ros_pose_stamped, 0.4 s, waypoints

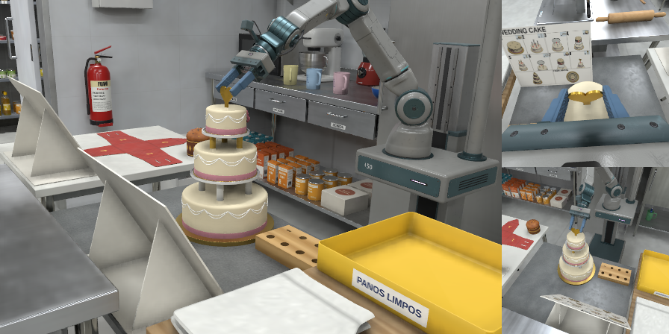R 738 -68 372, 79 1 -61, 2 -100 1, 53. Base. Camera 1450 992 557, -57 -77 -29, -81 59 2
pose: {position: {x: 0.7381, y: -0.0682, z: 0.3724}, orientation: {x: -0.897, y: -0.013, z: -0.441, w: 0.002}}
gripper: {position: 0.0525}
base: {forward: 0.0000, left: 0.0000, turn_left: 0.000}

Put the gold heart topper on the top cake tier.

pose: {position: {x: 0.7380, y: -0.0678, z: 0.3693}, orientation: {x: -0.897, y: -0.009, z: -0.441, w: 0.000}}
gripper: {position: 0.0426}
base: {forward: -0.0001, left: 0.0000, turn_left: 0.000}
